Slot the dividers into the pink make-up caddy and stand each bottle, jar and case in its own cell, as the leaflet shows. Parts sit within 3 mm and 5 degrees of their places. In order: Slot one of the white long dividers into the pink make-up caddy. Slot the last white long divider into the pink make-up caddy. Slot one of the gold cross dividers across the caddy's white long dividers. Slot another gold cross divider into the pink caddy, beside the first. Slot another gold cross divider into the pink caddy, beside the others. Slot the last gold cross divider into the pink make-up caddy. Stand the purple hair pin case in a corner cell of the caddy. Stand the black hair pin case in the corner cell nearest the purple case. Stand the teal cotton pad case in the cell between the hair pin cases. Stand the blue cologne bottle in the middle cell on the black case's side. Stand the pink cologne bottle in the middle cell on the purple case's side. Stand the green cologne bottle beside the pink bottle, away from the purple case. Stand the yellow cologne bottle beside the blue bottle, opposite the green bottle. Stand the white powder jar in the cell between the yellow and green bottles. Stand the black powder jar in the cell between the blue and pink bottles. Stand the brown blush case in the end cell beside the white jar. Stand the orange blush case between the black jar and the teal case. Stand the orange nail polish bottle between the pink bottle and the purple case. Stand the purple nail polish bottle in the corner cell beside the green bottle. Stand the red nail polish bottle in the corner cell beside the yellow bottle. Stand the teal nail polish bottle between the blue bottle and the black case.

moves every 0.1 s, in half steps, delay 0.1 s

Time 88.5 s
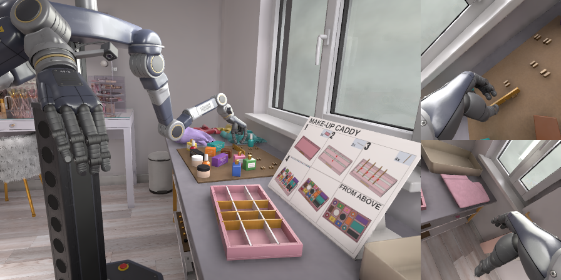C514 R451534353500600500568500427096t515488623i521606624m504606625r487607622l472604602e367522352 L540584589500600499404500474016t515469625i524438625m506438625r490460566l479461560e459560539

hold
hold
hold
hold
hold
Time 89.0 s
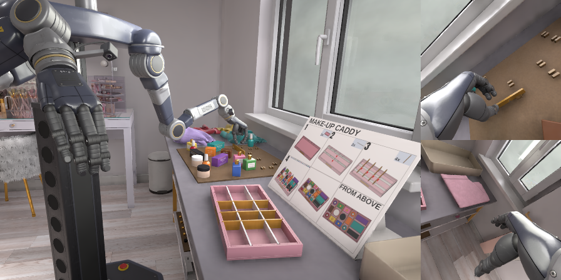C514 R451534353500600500568500427096t515488623i521606624m504606625r487607622l472604602e368522352 L540586590500600500404500472016t515469625i524438625m506438625r490460566l479461560e459559539

L499500498
Le496500504
hold
hold
hold
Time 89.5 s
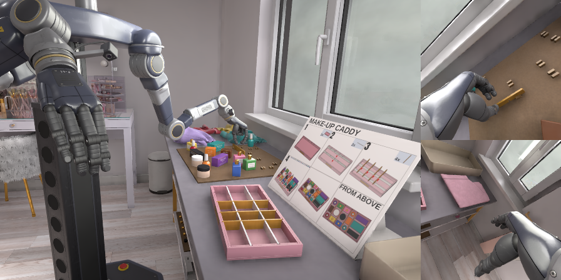C514 R451534353500600500568500427096t515488623i521606624m504606625r487607622l472604602e368522352 L541586590500600500404500472016t515469625i524438625m506438625r490460566l479461560e458559539

L498508501
L498518501
L498528501
L498534501
